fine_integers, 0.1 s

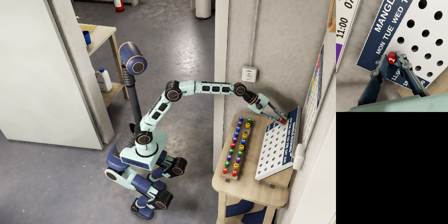R 779 214 962, 82 0 -57, -40 -70 -58, 24. Base. Camera 748 -1003 2115, -34 65 -68, 92 38 -10
77897,21404,96154,-23116,9599,-12114,2382,0,0,0

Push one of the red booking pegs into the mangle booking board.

79327,21354,94955,-23124,9589,-12129,0,19,-2,-3
